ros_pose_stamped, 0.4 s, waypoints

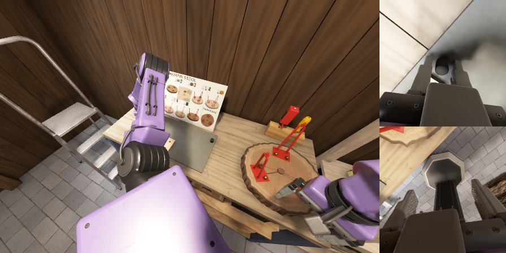R 357 -44 278, 0 0 -100, 0 -100 0, 94. L 152 717 28, 0 0 -100, 89 -45 0, 35. Base. Head 58 49. Camera 91 66 666, 35 56 -75, 85 -53 0
right_pose: {position: {x: 0.3566, y: -0.0437, z: 0.2777}, orientation: {x: -1.000, y: 0.001, z: 0.000, w: 0.000}}
right_gripper: {position: 0.0940}
left_pose: {position: {x: 0.1521, y: 0.7168, z: 0.0278}, orientation: {x: 0.852, y: 0.524, z: 0.001, w: 0.002}}
left_gripper: {position: 0.0353}
base: {forward: 0.0000, left: 0.0000, turn_left: 0.000}
head: {pan: 1.013, tilt: 0.854}

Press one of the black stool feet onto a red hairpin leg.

right_pose: {position: {x: 0.3557, y: -0.0436, z: 0.2778}, orientation: {x: -1.000, y: 0.001, z: 0.000, w: 0.000}}
left_pose: {position: {x: 0.1521, y: 0.7168, z: 0.0428}, orientation: {x: 0.849, y: 0.528, z: -0.001, w: -0.002}}
left_gripper: {position: 0.0000}
base: {forward: 0.0000, left: 0.0000, turn_left: 0.001}
